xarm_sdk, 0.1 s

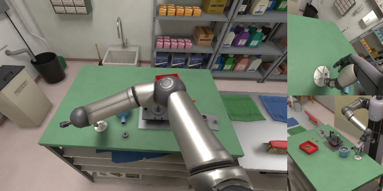R 529 34 54, 0 -1 -100, 92 -39 0, 23, tips 12 15 104, 13 64 105, 5 36 62, -8 34 55. Base. Head -22 48. Camera 125 -30 619, 62 -25 -74, -38 -93 0
arm.set_servo_cartesian([529.3, 33.9, 54.3, 180.0, 0.4, 66.8])
arm.set_gripper_position(238)
arm.move_thumb(12.4, 14.8, 104.4)
arm.move_index(12.6, 63.7, 105.0)
arm.move_middle(4.8, 36.3, 62.1)
arm.move_ring(-8.2, 33.6, 55.2)
base.move(0.0, 0.0, 0.0)
head.move(-22.1, 48.0)

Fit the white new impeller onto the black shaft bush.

arm.set_servo_cartesian([529.3, 33.7, 51.6, 179.9, 0.2, 66.8])
arm.set_gripper_position(243)
arm.move_thumb(12.5, 14.9, 104.5)
arm.move_index(12.5, 63.6, 105.0)
arm.move_middle(4.7, 36.3, 62.3)
arm.move_ring(-8.2, 34.1, 55.0)
base.move(-0.1, 0.1, 0.0)
